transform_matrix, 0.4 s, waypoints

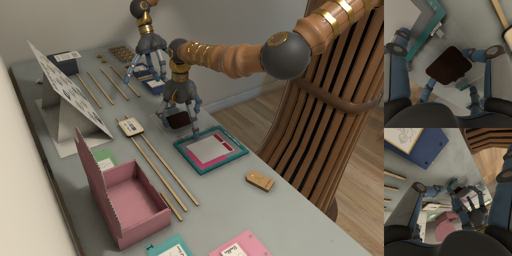R 498 -387 115, -2 53 -85, -2 85 53, 34, tips 0 -27 179, 146 0 158, 0 27 179, -146 0 157. L 517 -179 36, 0 0 -100, 100 3 0, 99, tips 0 59 178, 116 0 177, 0 -60 178, -116 0 177. Base. Camera 988 649 744, -42 -66 -62, -86 52 3
right matrix: -1.000 -0.025 -0.016 0.498 -0.030 0.845 0.534 -0.387 0.000 0.534 -0.845 0.115; gripper: 0.034; thumb: 0.000 -0.027 0.179; index: 0.146 0.000 0.158; middle: 0.000 0.027 0.179; ring: -0.146 0.000 0.157
left matrix: -0.034 0.999 -0.003 0.517 0.999 0.034 0.001 -0.179 0.001 -0.003 -1.000 0.036; gripper: 0.099; thumb: 0.000 0.059 0.178; index: 0.116 0.000 0.177; middle: 0.000 -0.060 0.178; ring: -0.116 0.000 0.177
base: 0.000 0.000 0.000

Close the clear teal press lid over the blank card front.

right matrix: -1.000 -0.022 -0.015 0.498 -0.027 0.845 0.533 -0.379 0.001 0.534 -0.846 0.110
left matrix: -0.033 0.999 -0.002 0.518 0.999 0.033 0.002 -0.177 0.002 -0.002 -1.000 0.043; gripper: 0.085; thumb: 0.000 0.038 0.173; middle: 0.000 -0.028 0.169
